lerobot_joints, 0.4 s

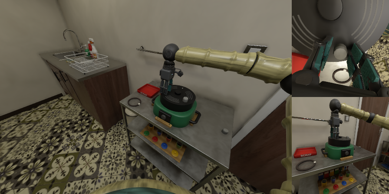R joints 113 33 83 102 110 92 -171, 701 -42 179, 0 0 -100, -86 51 0, 44. Torso joints 467. Camera 136 12 530, 79 11 -60, 14 -99 0
{"j1.pos": 112.6, "j2.pos": 33.0, "j3.pos": 83.0, "j4.pos": 102.3, "j5.pos": 109.6, "j6.pos": 91.7, "j7.pos": -171.1, "grip.pos": 39, "t1.pos": 466.9}

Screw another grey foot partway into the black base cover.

{"j1.pos": 112.6, "j2.pos": 32.9, "j3.pos": 83.0, "j4.pos": 102.2, "j5.pos": 109.6, "j6.pos": 91.6, "j7.pos": -171.1, "grip.pos": 0, "t1.pos": 466.9}
